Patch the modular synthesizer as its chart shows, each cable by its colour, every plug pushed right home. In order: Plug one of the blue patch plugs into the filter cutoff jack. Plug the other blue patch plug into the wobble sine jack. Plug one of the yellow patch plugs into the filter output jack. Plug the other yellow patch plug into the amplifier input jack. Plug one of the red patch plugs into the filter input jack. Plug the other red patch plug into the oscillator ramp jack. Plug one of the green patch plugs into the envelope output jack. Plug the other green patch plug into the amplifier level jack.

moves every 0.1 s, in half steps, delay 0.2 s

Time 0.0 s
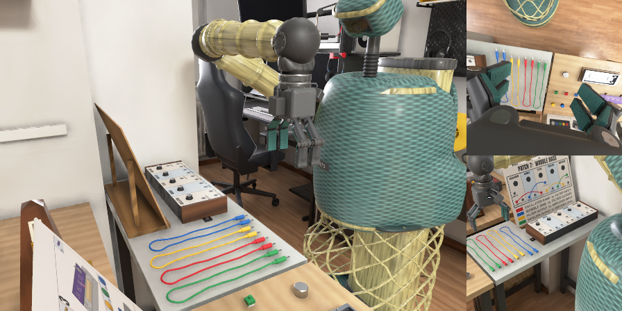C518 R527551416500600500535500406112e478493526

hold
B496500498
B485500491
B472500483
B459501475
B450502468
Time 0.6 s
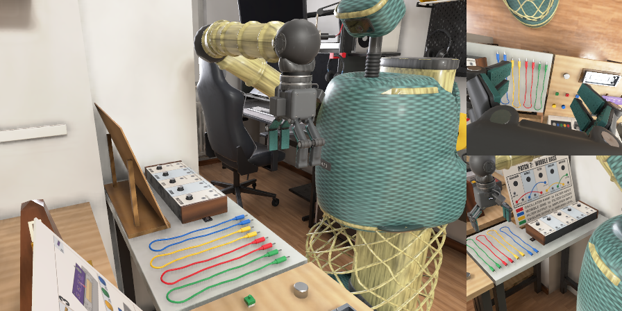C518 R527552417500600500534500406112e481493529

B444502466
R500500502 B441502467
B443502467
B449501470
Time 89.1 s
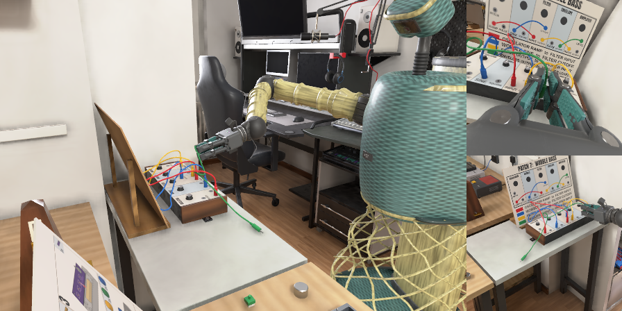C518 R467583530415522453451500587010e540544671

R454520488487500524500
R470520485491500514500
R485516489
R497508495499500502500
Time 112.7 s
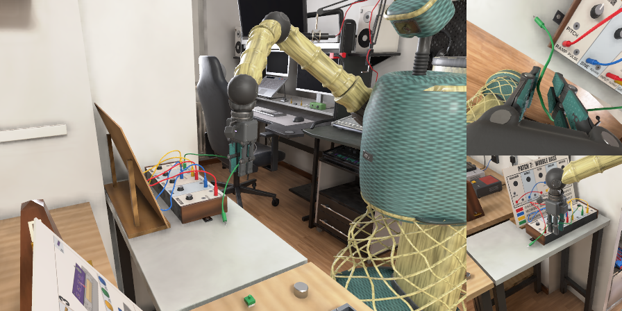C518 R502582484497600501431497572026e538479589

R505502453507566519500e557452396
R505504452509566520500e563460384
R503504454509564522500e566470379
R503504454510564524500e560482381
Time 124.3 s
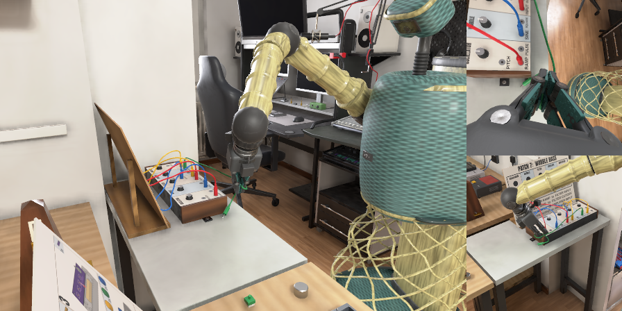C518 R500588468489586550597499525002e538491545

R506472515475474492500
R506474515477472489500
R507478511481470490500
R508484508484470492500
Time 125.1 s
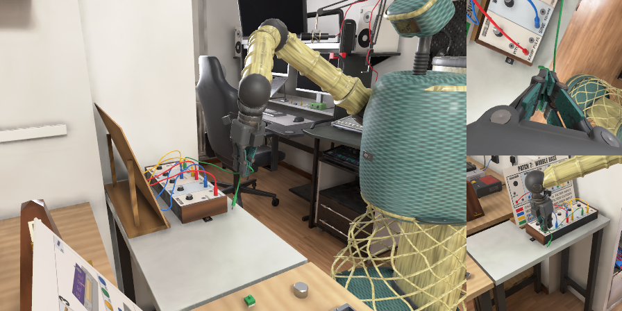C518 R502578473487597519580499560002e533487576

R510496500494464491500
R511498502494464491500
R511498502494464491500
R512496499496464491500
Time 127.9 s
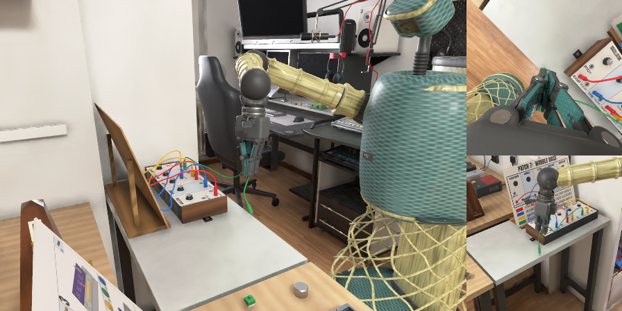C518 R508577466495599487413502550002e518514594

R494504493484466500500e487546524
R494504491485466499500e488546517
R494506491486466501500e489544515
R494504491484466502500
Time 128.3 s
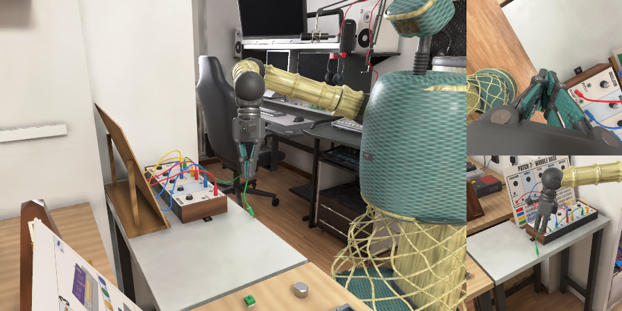C518 R507578465500597475403506524002e516522599

R494504493484466502500
R494504491485466499500
R494504491485466499500
R494506493486466501500
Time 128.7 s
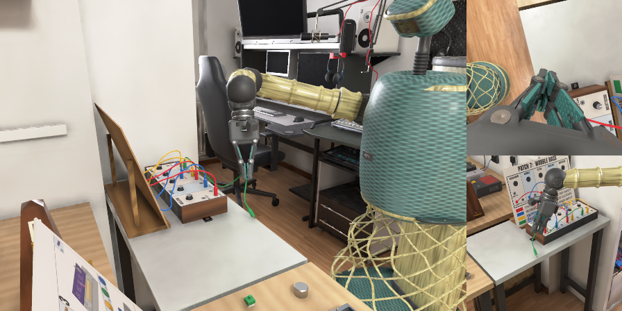C518 R505579463506594467400506501002e514532602

R494506493484466502500
R494504491484466500500
R496504493488470501500
R497504495490474500500
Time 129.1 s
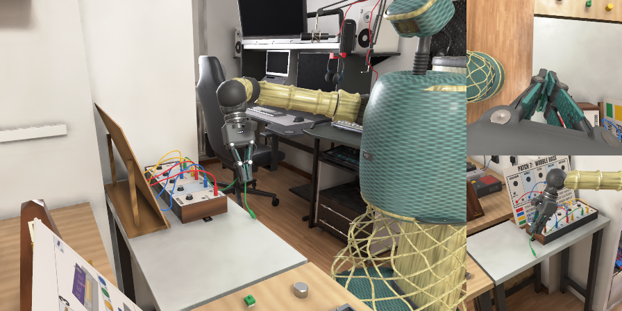C518 R504580461516589458404504471002e512541604

R499502494492482500500
R499502496494490499500
R500500498498494500500
hold
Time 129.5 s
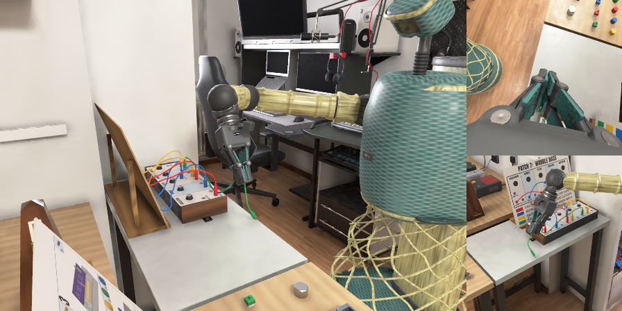C518 R503581460524586455411501454002e511548603

hold
hold
hold
hold
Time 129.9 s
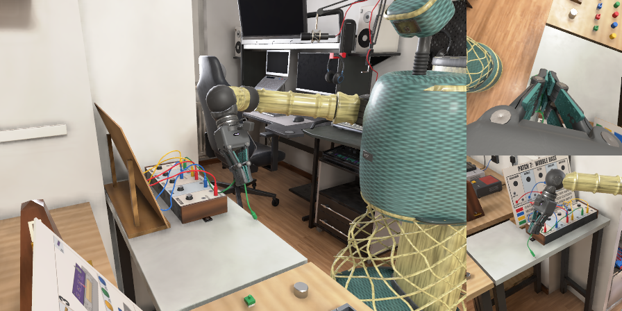C518 R503581460526585455413500451002e511549603

R501494496
R502486489
R503478477
R505476468
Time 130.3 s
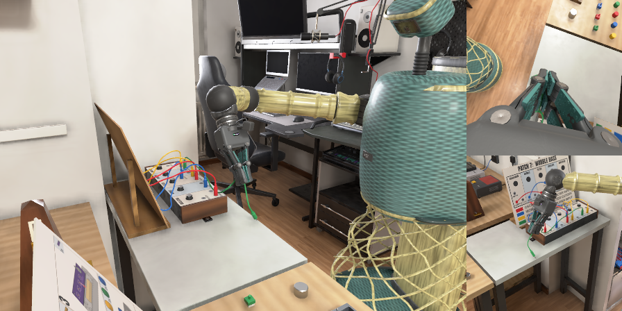C518 R503580459526585455413500451002e511549603

R508486463
R508500465
R507516478
R505526495502502501500
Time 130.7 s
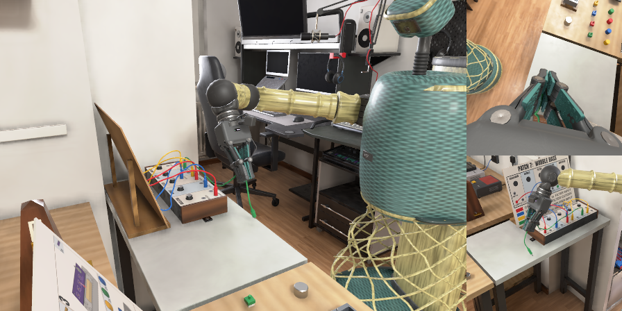C518 R504576453526585455413500451002e511546596

R500532516505504505500
R496534534510504506500e501502522
R492534545514504509500e502496526
R493536547519506512500
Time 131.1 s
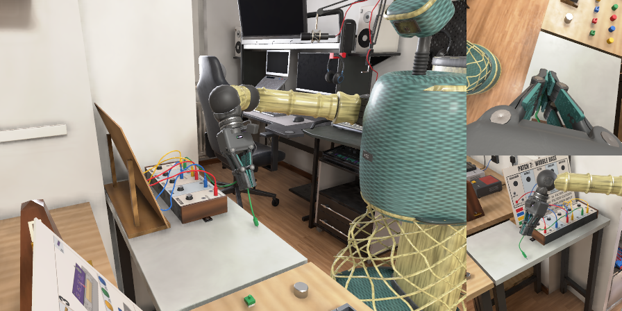C518 R505581452524587456412500452002e511547595

R496538542522506515500
R499540537523508517500
R498530525518506514500
R499518515513504509500
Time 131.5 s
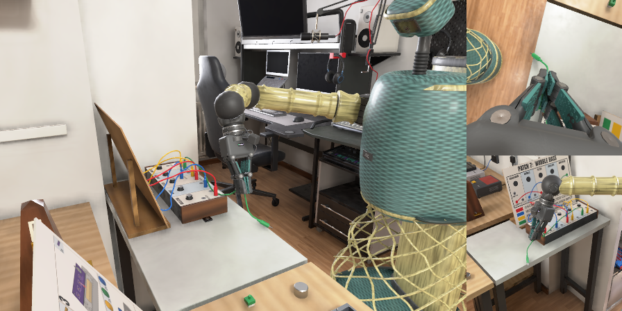C518 R503590462514593467411498455002e511544600

R500508508
R500504502
hold
hold
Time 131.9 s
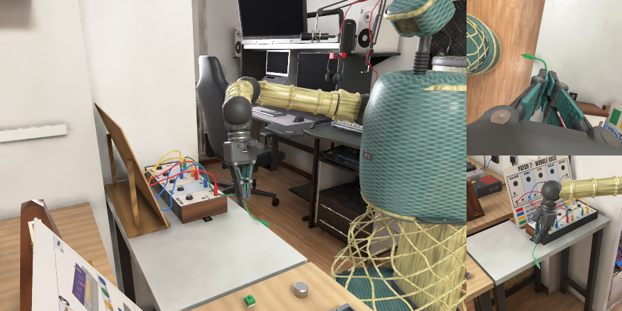C518 R503594466506597476409495458002e512539600

hold
hold
hold
R500498498502504500500
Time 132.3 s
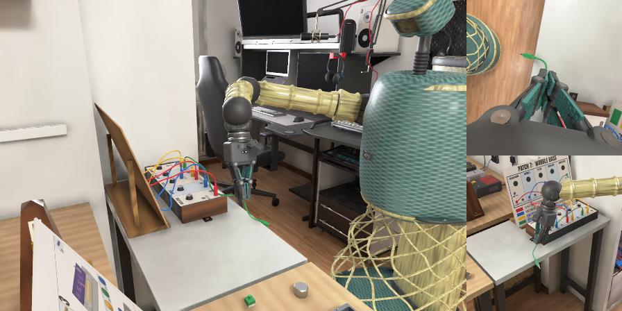C518 R503595466506597476409495458002e512540599

R497498495502510500500
R493496487504520499500
R492492483504528499500
R491490480506532499500
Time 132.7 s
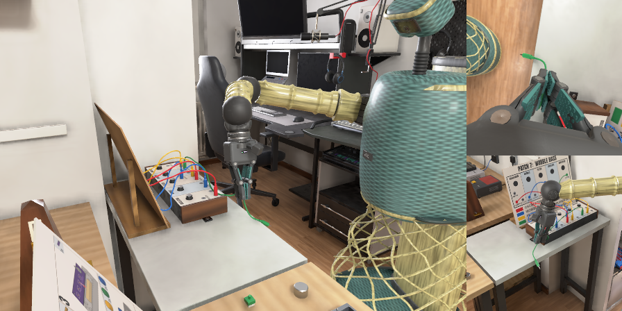C518 R503594465505597476408496462002e512539599

R489490478506534499500
R487490479506536499500
R489490478506538499500
R489490480506536499500
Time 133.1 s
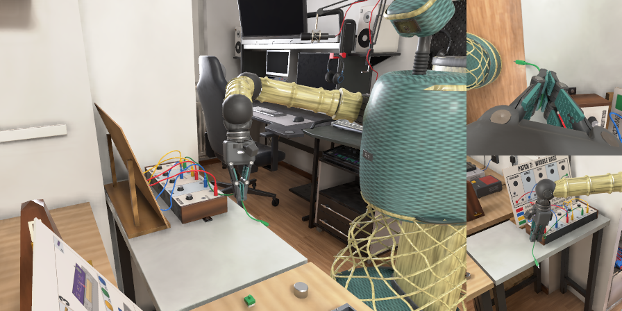C518 R500593461502598480401498484002e512534593

R489492480506536499500
R488494484506536499500
R488496486506536499500
R489500488506536499500
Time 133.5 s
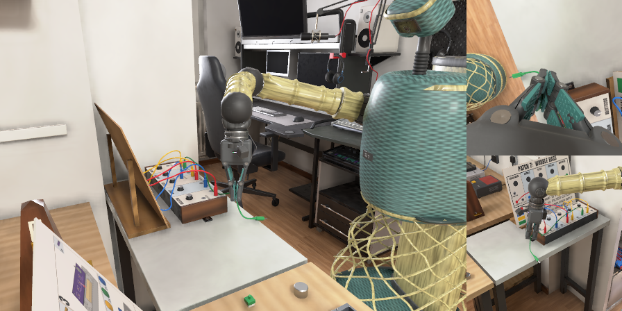C518 R498591456498599484401500512002e513529585

R487502491508536498500e504494472
R489502490507536496500
R489504490505536497500
R490504492506536499500
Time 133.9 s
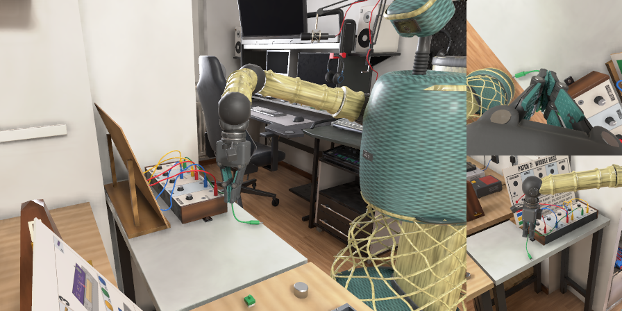C518 R495591454496599490408501539002e514526579

R490506494506536499500
R491514496507532496500
R493518498507528494500
R498516499505520495500
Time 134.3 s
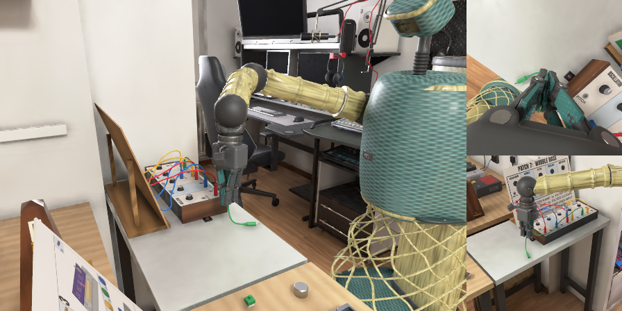C518 R493592452497600495422500563002e515525573

R500512502503512497500
R500508502
hold
hold
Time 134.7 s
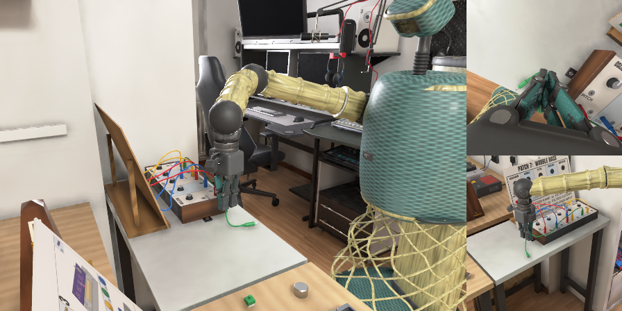C518 R492595452500600500433500575002e516526570

hold
R502498500500500500540
R500500500500500500540
R500500500500500500540
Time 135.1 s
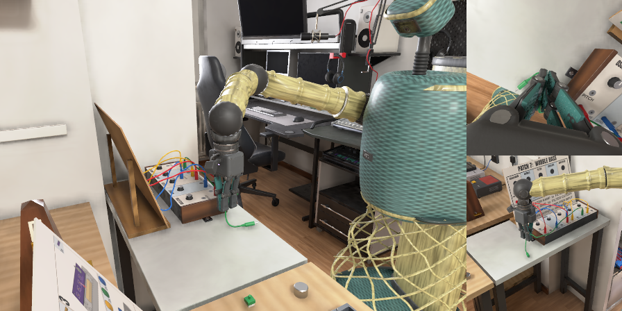C518 R492596452500600500434500575002e516526570

R500500500500500500530
hold
hold
hold
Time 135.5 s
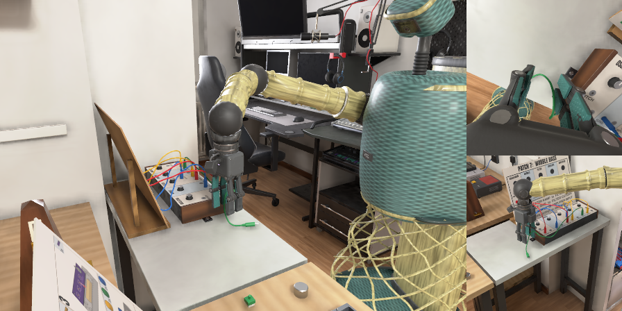C518 R492596452500600500434500575046e516526570

hold
R498496499500500500518
R493492496
R486486493
R481482490
R483472490
